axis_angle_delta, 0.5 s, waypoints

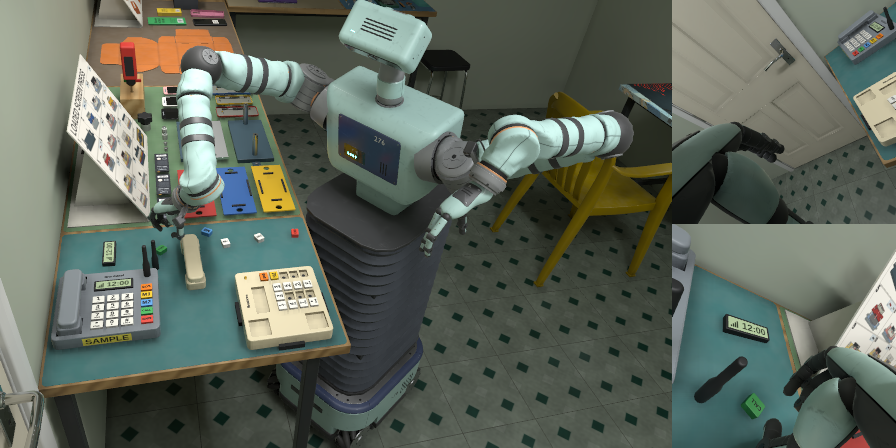R 551 -220 64, 0 1 -100, 20 -98 -1, 16, tips 14 19 91, 14 59 92, 5 36 62. L 378 360 313, 0 0 -100, -98 19 0, 81, tips 13 10 103, 18 -89 104, 3 -90 105. Base. Camera 1148 662 933, -65 -45 -61, -64 76 11

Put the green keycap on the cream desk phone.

right position: 0.7 -2.3 -0.1; rotation: -0.06 -0.05 -1.00 5.7; gripper: 1.6; thumb: 0.0 0.0 0.0; index: 0.0 0.0 0.0; middle: 0.0 0.0 0.0
left position: 0.0 0.0 0.0; index: 0.0 0.0 0.0
